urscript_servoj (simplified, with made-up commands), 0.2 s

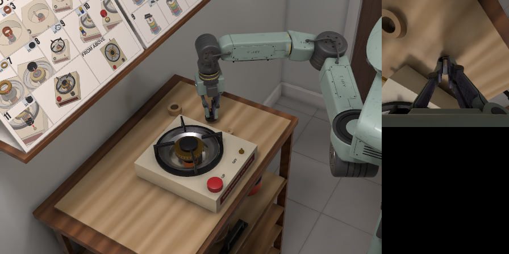R joints 67 102 -80 102 -76 97 89, 703 -119 57, 0 1 -100, -79 -62 0, 11. Torso joints 593. Base. Camera 118 968 1172, 38 -62 -69, -88 -47 -7
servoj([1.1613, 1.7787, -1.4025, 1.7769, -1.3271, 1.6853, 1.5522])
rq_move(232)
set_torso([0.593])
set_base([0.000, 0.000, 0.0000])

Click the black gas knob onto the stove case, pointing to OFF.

servoj([1.1813, 1.7824, -1.3476, 1.8438, -1.2992, 1.7200, 1.3413])
rq_move(255)
